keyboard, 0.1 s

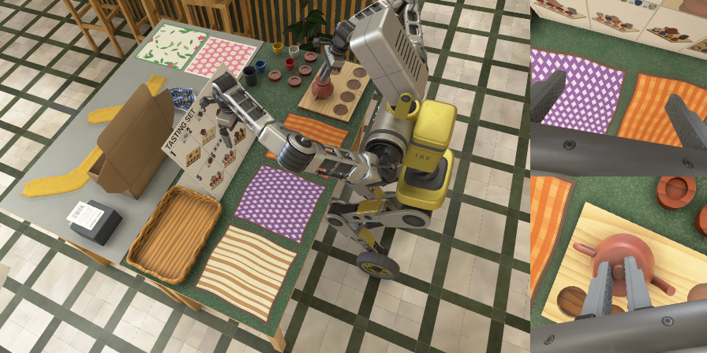R 129 1070 1110, -37 93 -6, -16 0 99, 15. L -187 966 774, 0 100 0, 41 0 91, 110. Base. Camera 1186, -8 85 52, 100 10 0

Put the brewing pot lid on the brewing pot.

R> f2 x5
